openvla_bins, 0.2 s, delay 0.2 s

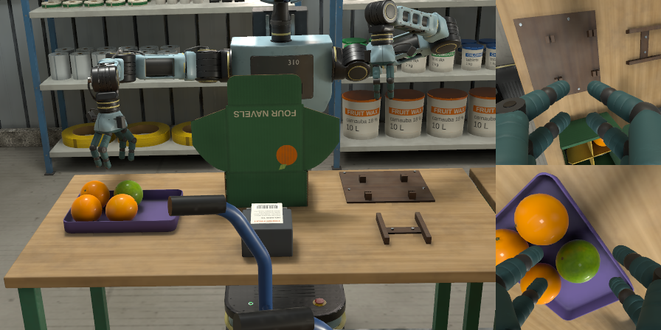R -362 -16 1868, 6 96 28, 61 -26 75, 66, tips 19 -41 131, 19 41 131, -19 41 131, -19 -41 131. L 376 -197 1897, 6 99 13, -18 14 -97, 16, tips 19 16 131, 19 -16 131, -19 -16 131, -19 16 131. Base. Camera 792, -3 -93 -36

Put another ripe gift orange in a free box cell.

122 133 127 128 125 128 152 128 128 128 128 128 128 128 128 128 128 128 128 128 128 128 128 128 128 37 128 128 128 128 128 128 128 128 128 128 128 128 128 128 128
